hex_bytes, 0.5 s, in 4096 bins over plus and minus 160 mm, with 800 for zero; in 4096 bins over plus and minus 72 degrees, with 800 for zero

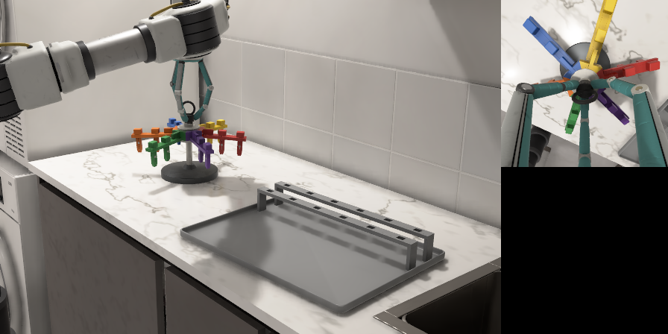R -158 428 1734, -1 100 0, 66 1 -75, 21, tips 0 -16 198, 15 9 199, -14 9 199. Base. Camera 588, 0 31 95, 100 0 0

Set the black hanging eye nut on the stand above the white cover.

80D80080480D7FCE73E5580080080080080080080C7F7802800800800
